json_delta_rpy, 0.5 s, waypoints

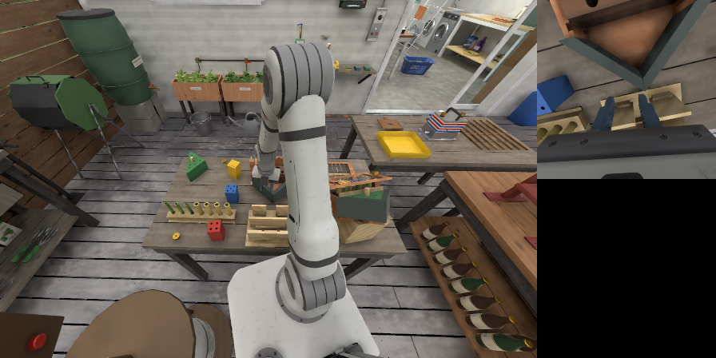R 477 -11 133, 1 0 -100, -46 -89 0, 36. Base. Head -17 50. Camera -3 127 789, 62 -19 -76, -29 -96 0

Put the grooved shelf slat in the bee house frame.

{"arm": {"position": {"x": -48.3, "y": 28.7, "z": -3.1}, "rotation": {"roll": 0.3, "pitch": 0.2, "yaw": -34.0}}, "base": {"forward": 0.3, "left": 0.0, "turn_left": 0.0}}
